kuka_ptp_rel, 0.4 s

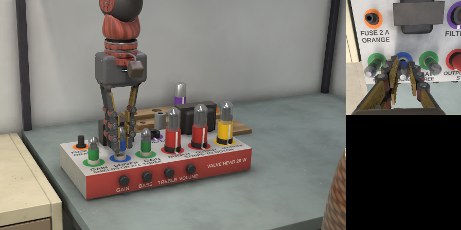R joints -27 29 31 81 0 38 28, 581 286 97, 0 0 -100, -1 -100 0, 18. Torso joints 294. Base. Camera -405 690 505, 84 -44 -32, -46 -89 3

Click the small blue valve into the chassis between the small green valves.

PTP_REL {A1 0.00, A2 1.18, A3 0.40, A4 -0.54, A5 0.00, A6 -1.01, A7 0.01}
GRIP(9.7)
